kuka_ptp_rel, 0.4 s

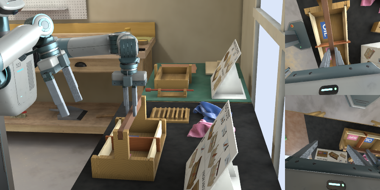R joints 115 75 -78 128 -78 103 -126, 461 -401 1145, 31 0 -95, 0 100 0, 128. L joints 95 3 -84 83 93 -97 -12, 594 -94 1004, 0 0 -100, 100 -3 0, 17. Torso joints 668. Base. Camera 865 -1544 1559, -14 94 -31, 99 14 -3

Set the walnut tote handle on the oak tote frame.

R: PTP_REL {A1 -0.03, A2 -0.06, A3 -0.03, A4 -0.08, A5 -0.04, A6 -0.01, A7 -0.02}
L: PTP_REL {A1 -0.23, A2 -0.01, A3 -0.09, A4 -0.19, A5 -0.13, A6 0.08, A7 -0.22}
L: GRIP(38.4)
